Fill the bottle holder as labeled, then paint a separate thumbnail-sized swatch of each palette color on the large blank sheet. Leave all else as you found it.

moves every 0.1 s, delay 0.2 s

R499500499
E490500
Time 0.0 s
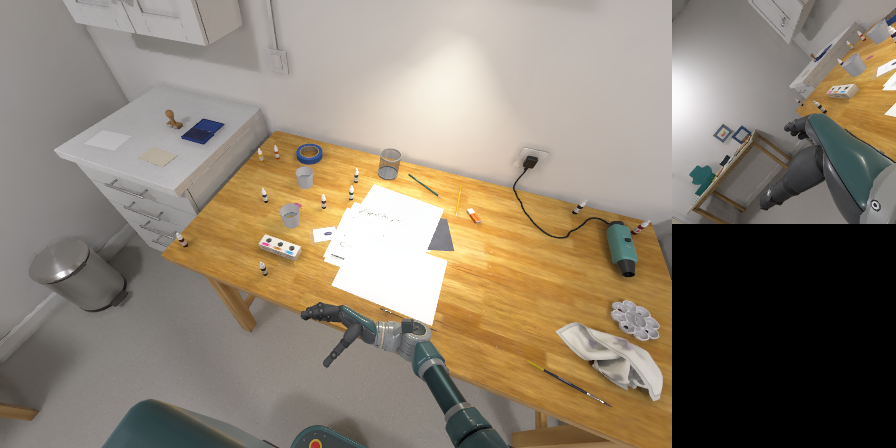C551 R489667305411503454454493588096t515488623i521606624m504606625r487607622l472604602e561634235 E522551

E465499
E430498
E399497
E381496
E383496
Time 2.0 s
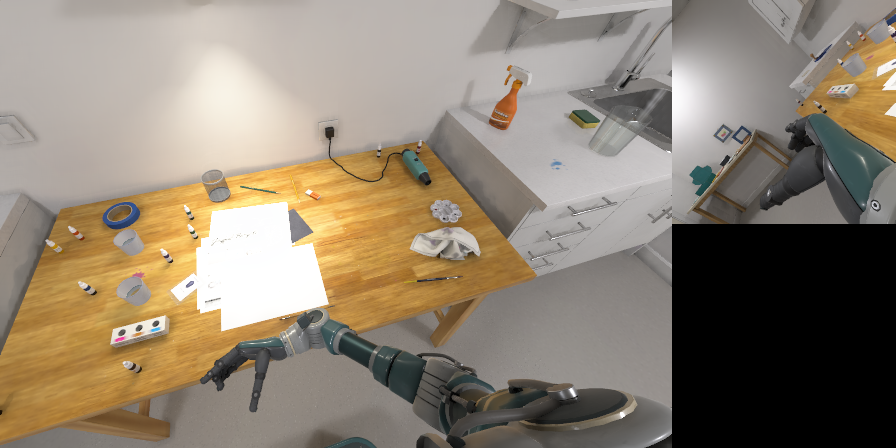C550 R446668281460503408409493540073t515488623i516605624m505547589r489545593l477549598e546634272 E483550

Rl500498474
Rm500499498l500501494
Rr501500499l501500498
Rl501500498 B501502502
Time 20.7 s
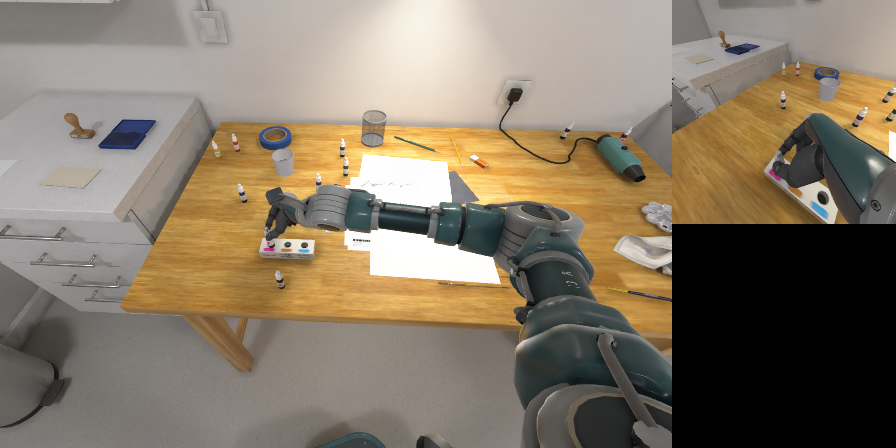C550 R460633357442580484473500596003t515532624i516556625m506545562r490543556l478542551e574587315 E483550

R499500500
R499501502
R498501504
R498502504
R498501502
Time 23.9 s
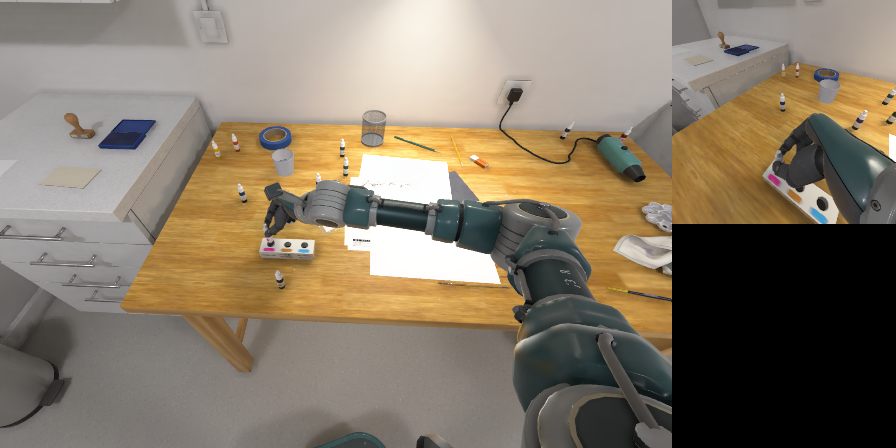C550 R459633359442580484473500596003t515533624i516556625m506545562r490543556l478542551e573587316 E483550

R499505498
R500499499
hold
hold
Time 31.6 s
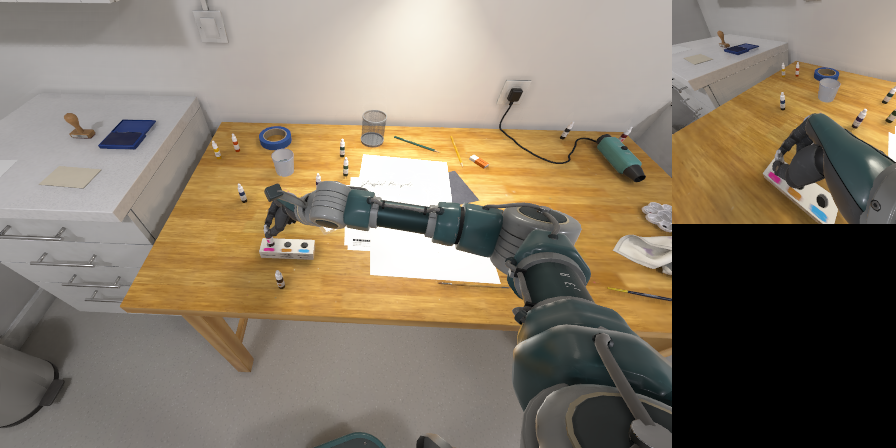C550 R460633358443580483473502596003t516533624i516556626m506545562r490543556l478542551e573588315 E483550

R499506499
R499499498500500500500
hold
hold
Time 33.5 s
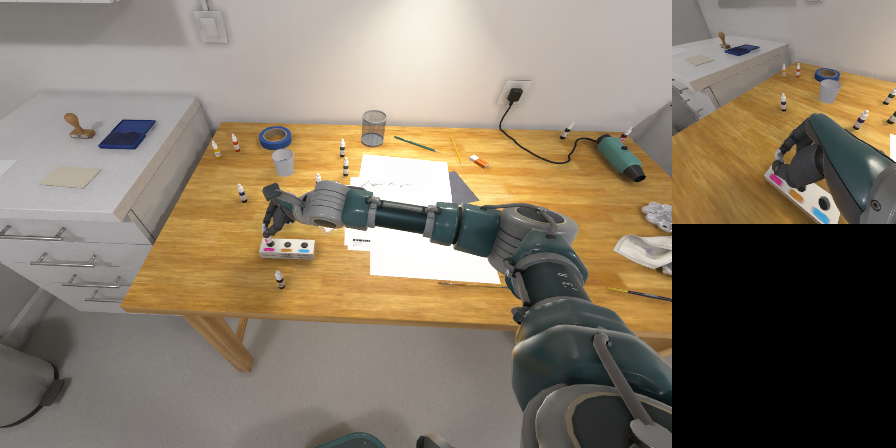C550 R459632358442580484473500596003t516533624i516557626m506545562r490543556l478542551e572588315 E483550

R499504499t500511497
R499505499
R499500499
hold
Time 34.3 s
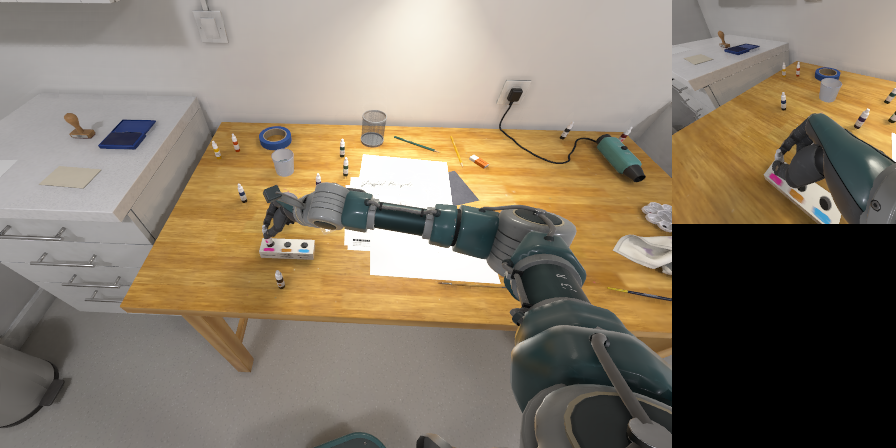C550 R459633358442580484473501596003t516533624i516556626m506545562r490543556l478542551e572589315 E483550

hold
R499499499
R499498499
R499497500
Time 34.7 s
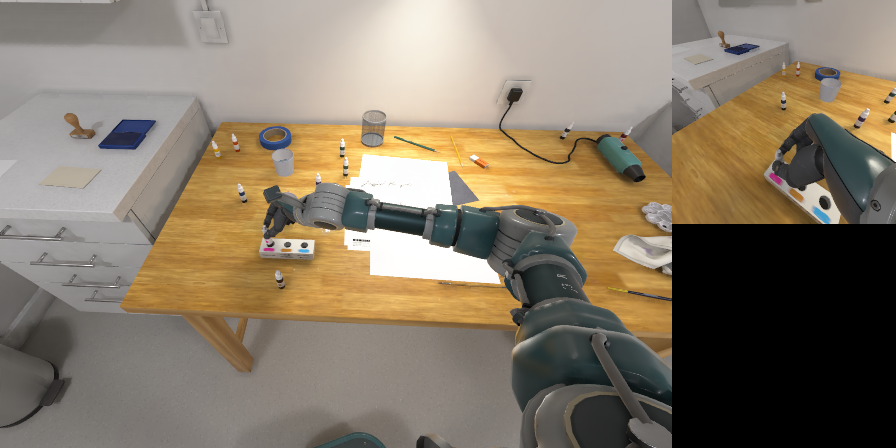C550 R459633358442580484473501596003t516533624i516556626m506545562r490543556l478542551e572589315 E483550

R500498500
R500499500
R500501500
R500503499
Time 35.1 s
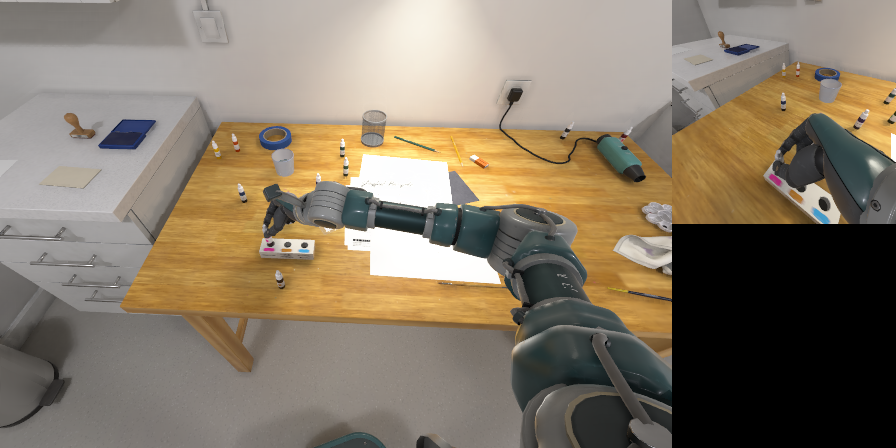C550 R459633359442580484473501596003t515533624i516556626m506545562r490543556l478542551e572589315 E483550

R499505499
R499506498
R499505499
R500505499
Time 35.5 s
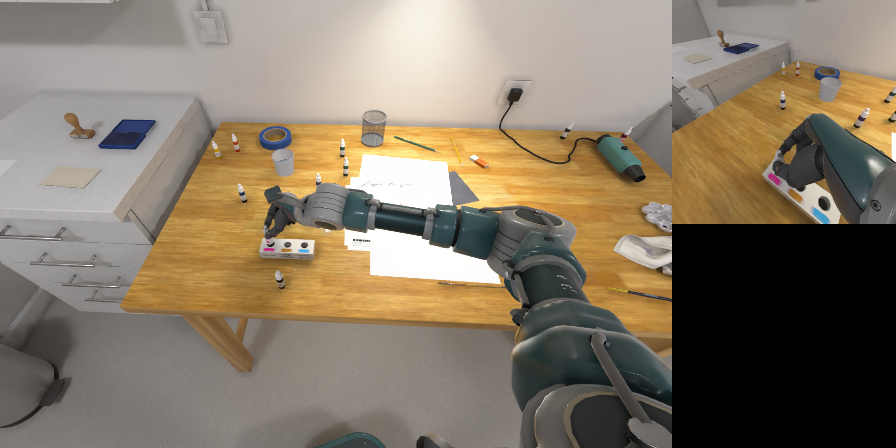C550 R459635359442580483473501596003t515533624i516556626m506545562r490543556l478542551e572589315 E483550

R500505499
R499506498
R499506498
R500506499
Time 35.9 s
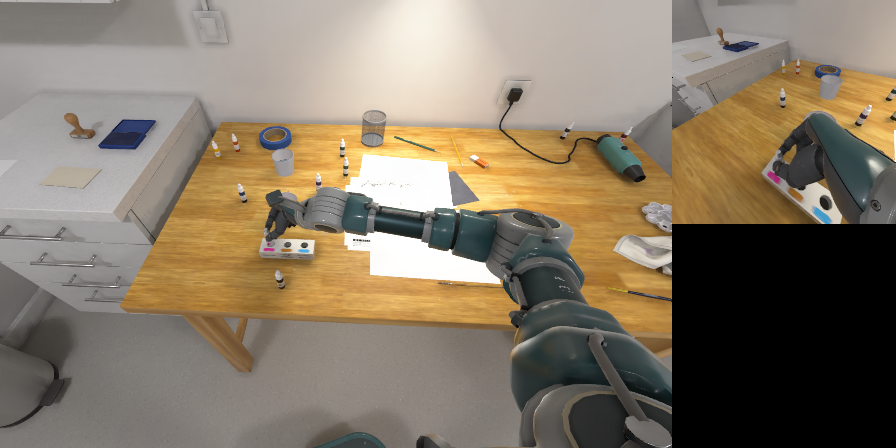C550 R459637359442580484473501596003t515533624i516556626m506545562r490543556l478542551e572591314 E483550

R500506499
R499499499
hold
hold
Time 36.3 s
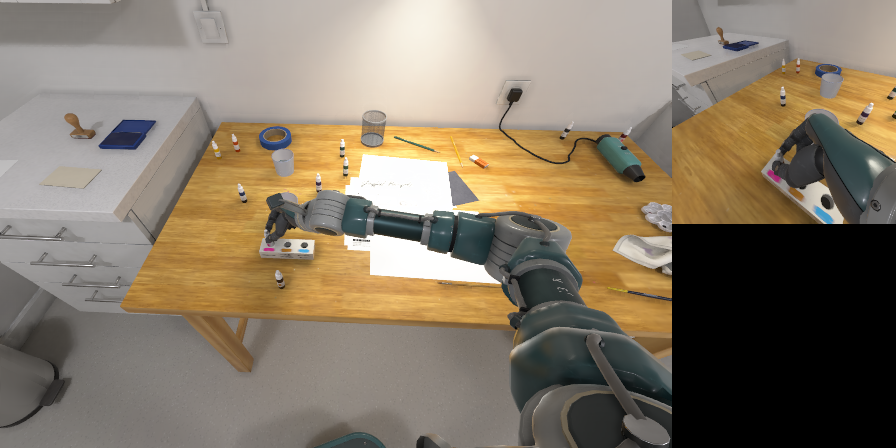C550 R459637359442580484473500596003t515533624i516556625m506545562r490543556l478542551e571591314 E483550

R500500499
hold
hold
Rt500508498i501492498
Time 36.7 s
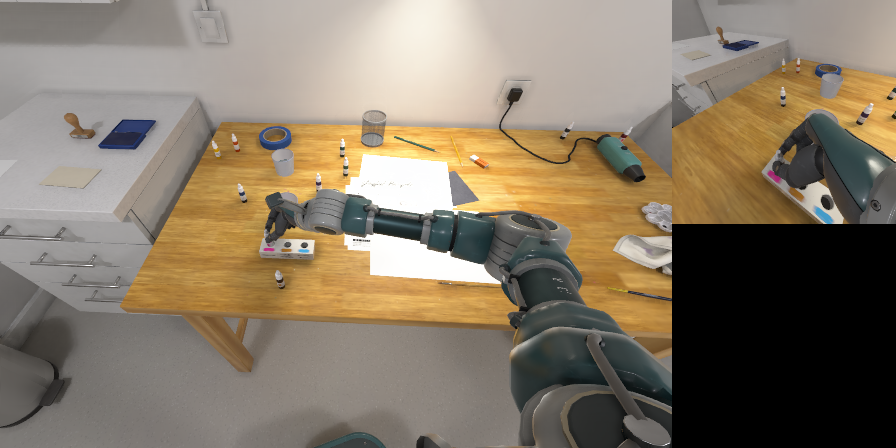C550 R459637359442580484473501596003t515533624i516556625m506545562r490543556l478542551e572591314 E483550

Rt500503499i500497499
Rt500499500i500501500
Rt500499500
Rt500498500i500502500
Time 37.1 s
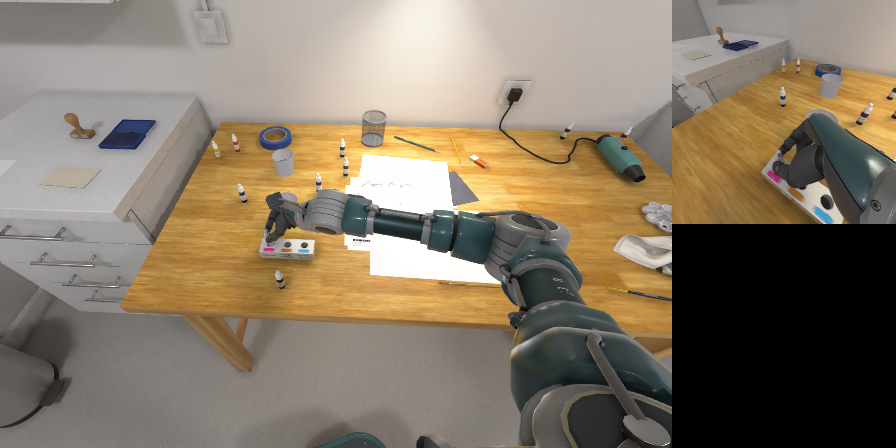C550 R459637359442580484473501596005t515531624i516557626m506545562r490543556l478542551e572591314 E483550

Rt500498500i500502500
Rt500495500i499507500m500500502r500499501l500499501
Rt500496500r500499502
Rt500499500m500500505r500498506l500499504
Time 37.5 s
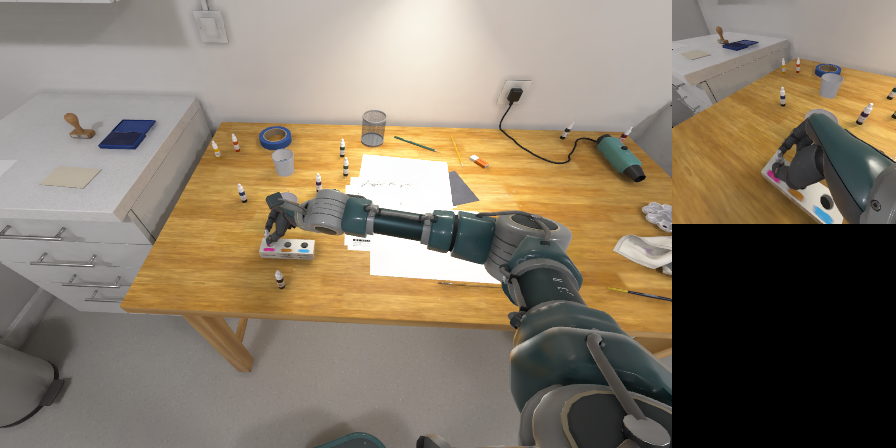C550 R459638359442580484473501596011t515528624i516562626m506545563r490542556l478541551e572591314 E483550

Rm500499508r500499504l500499504
Rr500499507l501499506
Rt500501500m500501504
Rm500500502r500499504l501499504
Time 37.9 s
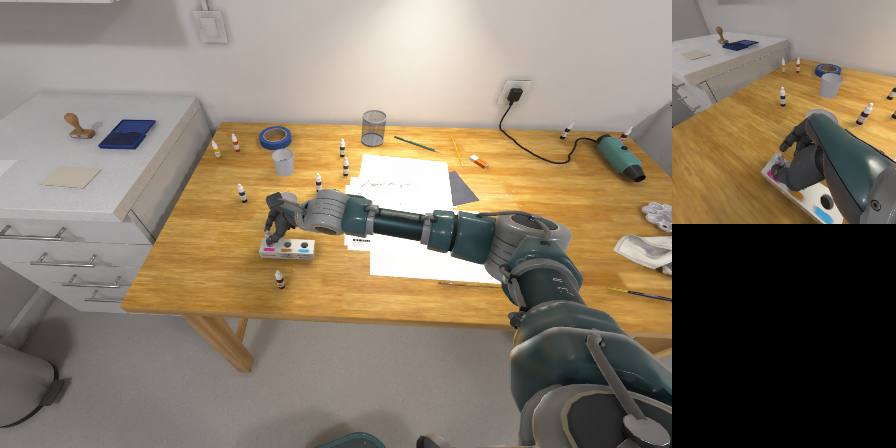C550 R459638359442580484473501596012t515528624i515565626m507544571r490541562l478540556e572591314 E483550

Rm500500502l500500502
Rl500500501
Rm500500502
R502497499t500495500i500505499
R505492500t500489500i500511499
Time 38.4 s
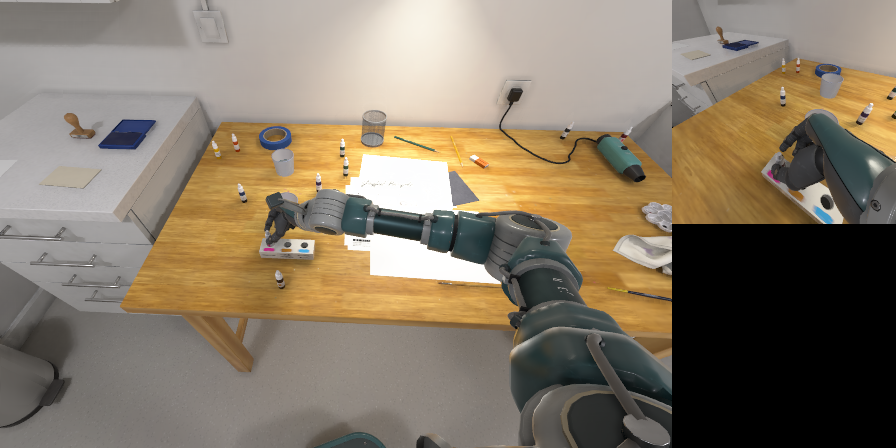C550 R459638359442580484473501596011t515528624i515565626m507544573r490540566l479539559e572591314 E483550

R508487501t500487500i500513500
R510483502
R514482497
R518481488501502499500
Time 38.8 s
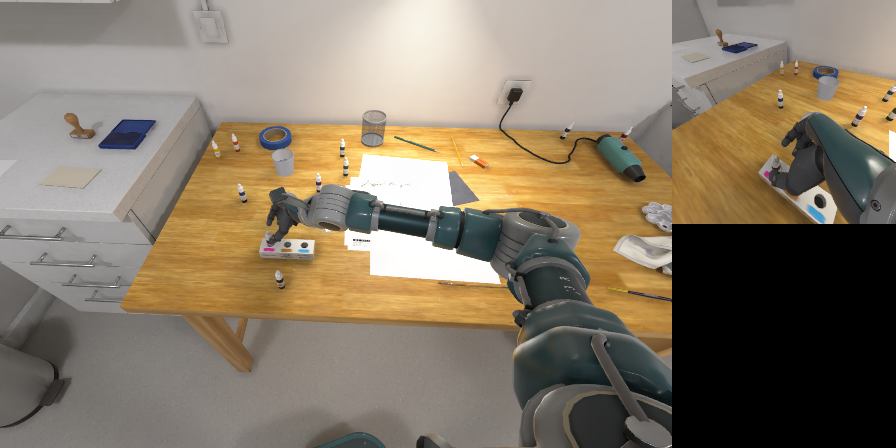C550 R463632360442580484474501596031t515515624i515578625m507544574r490540566l479539559e575588314 E483550

R521484475501505498500
R522488462501507497500
R522492455501508496500e523499484
R521494453501508496500e521498485
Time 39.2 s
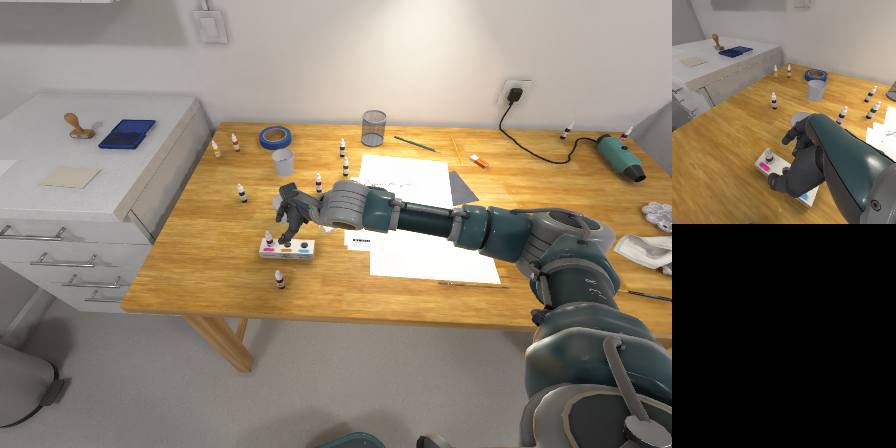C550 R472626349443582489481500598032t515514624i515579625m507544574r490540566l479539559e583587309 E483550

R517498458500508496500
R512503464500506497500
R504508474500504498500
R497513485500502498500
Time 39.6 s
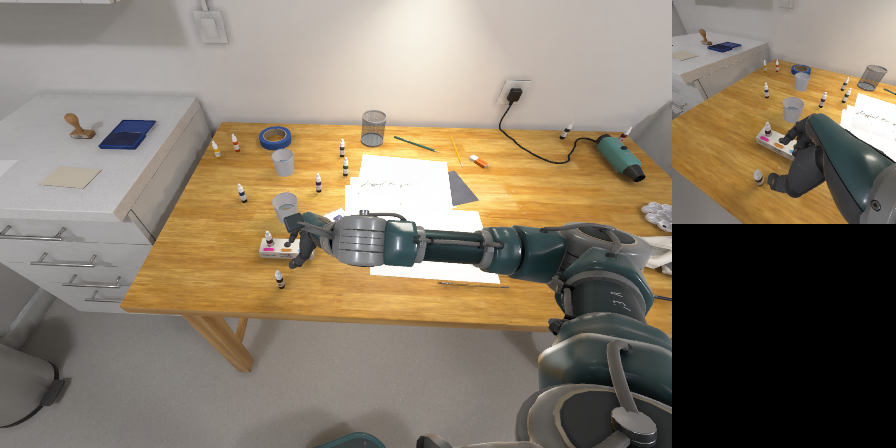C550 R478626335446584495490500600032t515514624i515579625m507544574r490540566l479539559e590587304 E483550

R492514493
R492512497
R495508498
R497503499
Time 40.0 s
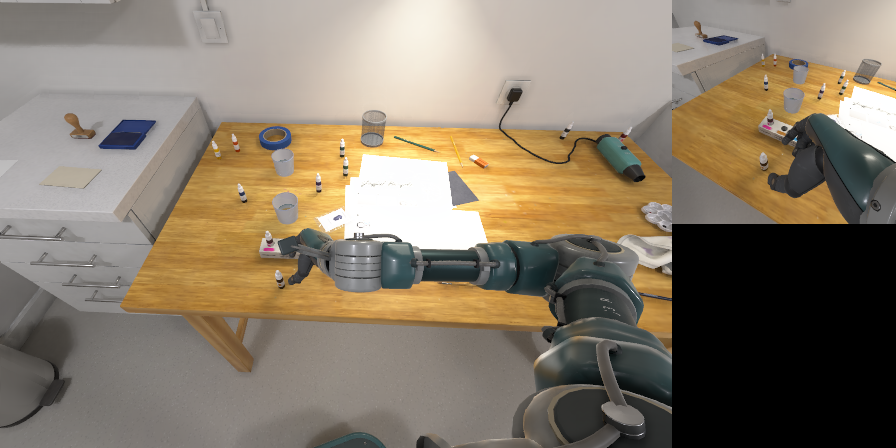C550 R477631331447585496492500600032t515514624i515579625m507544574r490540566l479539559e587592304 E483550

hold
hold
hold
R495507499t500506500i500495500
R491514500500501500500
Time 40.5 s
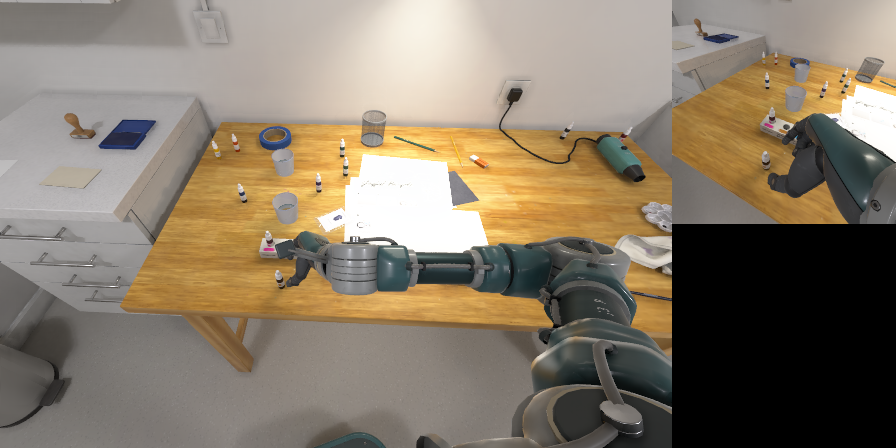C550 R476632332447585496492500600032t515514624i515579625m507544574r490540566l479539559e587592304 E483550

R487520500t500506500i500495500
R487520500t500504500i500495500e489511501
R488517499t500504500i500495500e490509501
R491513499i500495500e493507500
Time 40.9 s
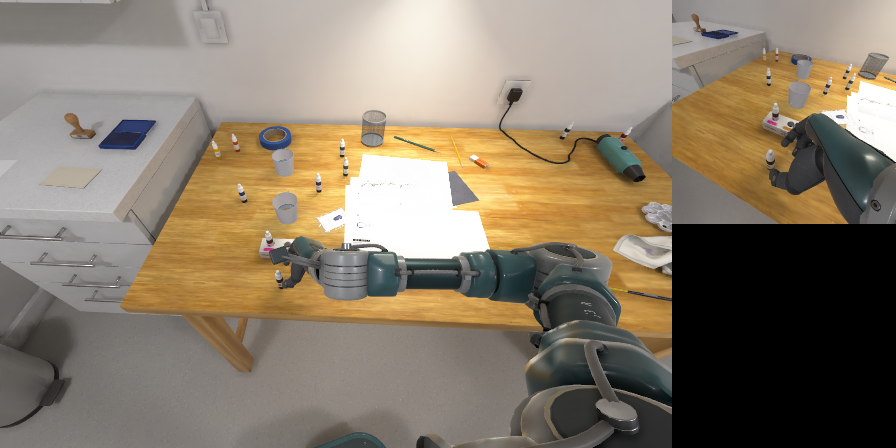C550 R472639332447585496493500600022t515521624i515573626m507544574r490540566l479539559e582597304 E483550

R493510499t500504500i500495500e495506499
R495507499t500504500i500495500e497504500
Rt500504500i500495500
Rt500504500i500494500
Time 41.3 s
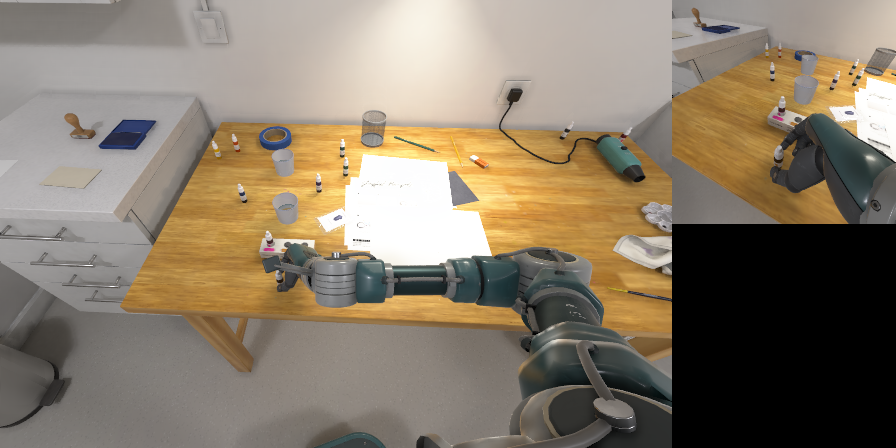C550 R469643332447585496493500600015t515525624i516567626m507544574r490540566l479539559e580600304 E483550

Rt500504500i500494500
Rt499504500i500494500
Rt500504500i501494500
Rt500505500i501494500
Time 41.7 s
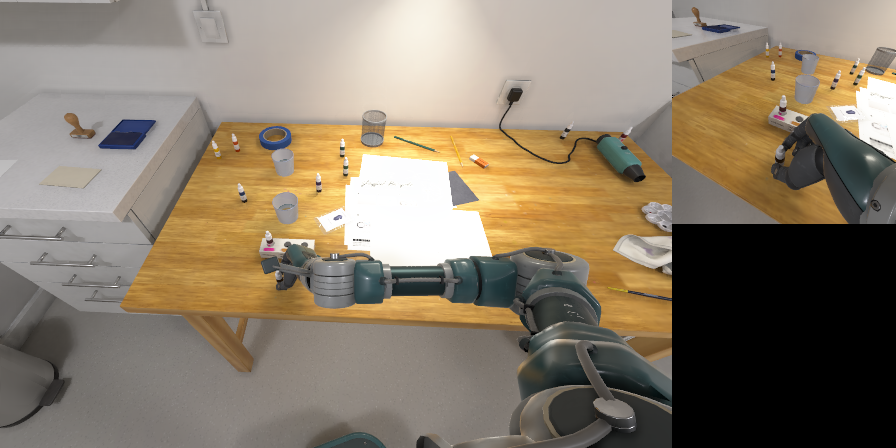C550 R469643332447585496493500600007t515530624i516560626m507544574r490540566l479539559e579600304 E483550

Rt501504499i501495498
Rt501508497i501492496m500500497r500501498l500500498
Rt501512496i502488495r500500497l501500497
Ri502489496m500500497r500500497
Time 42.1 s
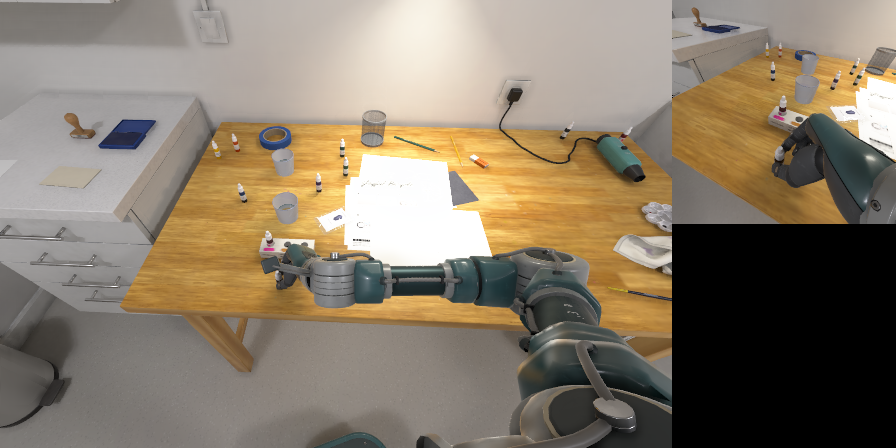C550 R469643332447585496493500600005t515531624i516557625m507544573r490540565l478539558e579600304 E483550

R499500499m500500497r500500497l501501497
Rm500500497r500500497
Rm500500497r500500497l500500498
R500496499m500500497r500500497l500500498
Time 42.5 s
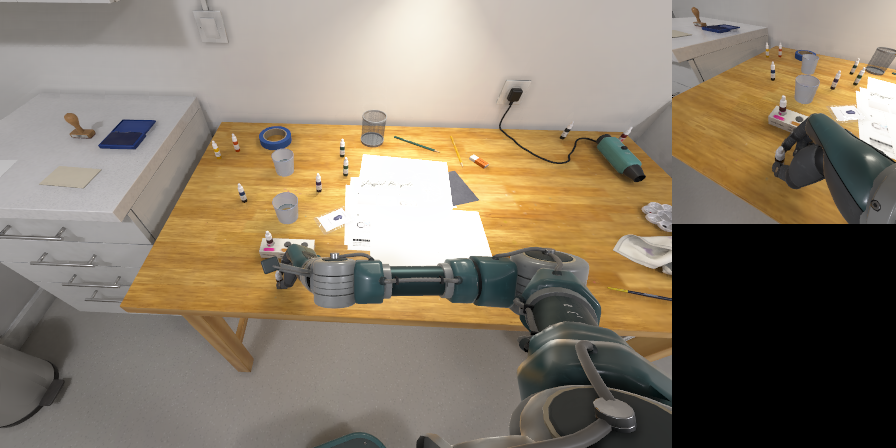C550 R469643332447585496493500600004t515531624i516557625m507544569r490540561l479540555e579600304 E483550

R500491499
R500485501m500500497r500501498l500501498
R499482504
R500481511t502511497m500500497r500501498l500501498
